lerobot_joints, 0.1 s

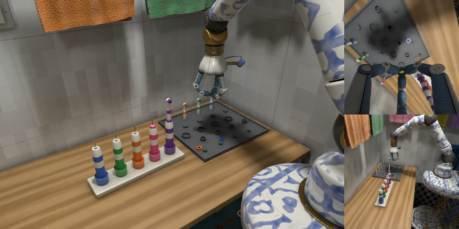R joints 3 32 -9 94 5 54 -131, 543 -86 174, 0 -1 -100, -45 89 -1, 14, tips 0 -15 131, 13 7 131, -12 8 131. Torso joints 578. Base. Camera -53 477 567, 72 -48 -50, -56 -83 -2
{"j1.pos": 3.0, "j2.pos": 31.8, "j3.pos": -9.3, "j4.pos": 94.5, "j5.pos": 5.4, "j6.pos": 54.1, "j7.pos": -130.8, "grip.pos": 10, "thumb_x.pos": 0.0, "thumb_y.pos": -14.5, "thumb_z.pos": 131.3, "index_x.pos": 13.5, "index_y.pos": 7.1, "index_z.pos": 131.3, "middle_x.pos": -12.4, "middle_y.pos": 7.8, "middle_z.pos": 131.2, "t1.pos": 578.0, "forward.pos": 0.0, "left.pos": 0.0, "turn_left.pos": 0.0}

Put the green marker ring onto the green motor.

{"j1.pos": 1.9, "j2.pos": 28.6, "j3.pos": -9.4, "j4.pos": 91.3, "j5.pos": 4.6, "j6.pos": 61.0, "j7.pos": -128.1, "grip.pos": 0, "thumb_x.pos": 0.0, "thumb_y.pos": -2.7, "thumb_z.pos": 123.2, "index_x.pos": -3.6, "index_y.pos": -1.6, "index_z.pos": 118.2, "middle_x.pos": 3.1, "middle_y.pos": -2.2, "middle_z.pos": 118.2, "t1.pos": 578.0, "forward.pos": -0.1, "left.pos": 0.0, "turn_left.pos": 0.0}
